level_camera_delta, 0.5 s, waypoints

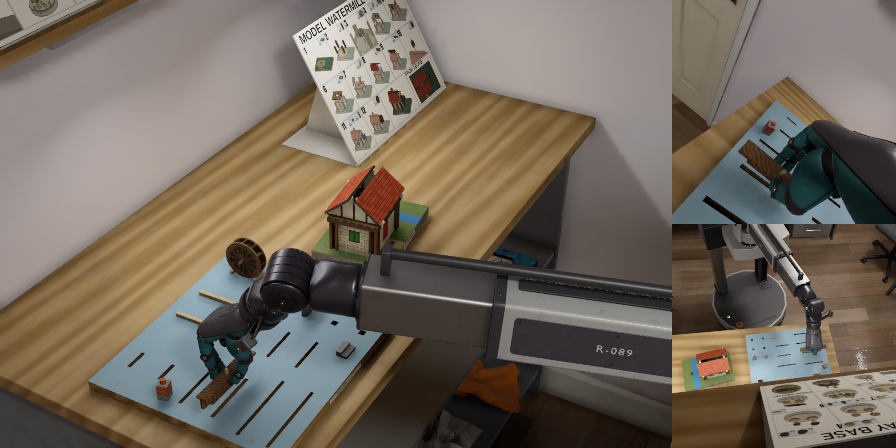R -179 1035 1145, 0 100 0, -87 1 50, 15, tips 15 32 122, 24 63 123, 7 62 123, -8 28 65, -17 31 56. Base. Camera 1954, -1 56 83, 100 2 0

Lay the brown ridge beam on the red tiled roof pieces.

R583443660501495500486t501513495i499494498m500492497r500500499l501500501
